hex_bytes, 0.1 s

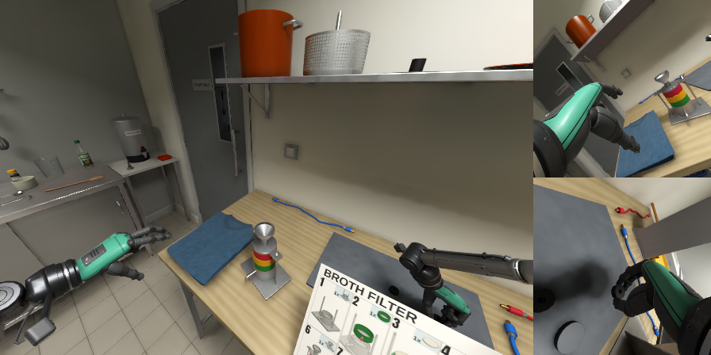R 510 619 274, -7 94 -33, 99 1 -17, 21, tips 15 29 124, 23 67 125, 7 63 125, -10 41 57, -22 41 52. L -302 399 323, 41 74 53, -46 67 -58, 96, tips 15 12 123, 24 -105 124, 6 -106 125, -10 -40 66, -21 -39 60. Base. Camera 684, 0 46 89, 100 0 0

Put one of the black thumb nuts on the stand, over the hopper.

80671C7457C57F6759EF780181B7F97FF7F17FE7F77EC7F97F480C7F37FC80C7F8800800800800800800000800800800800800800800800800800800800800800800800800800
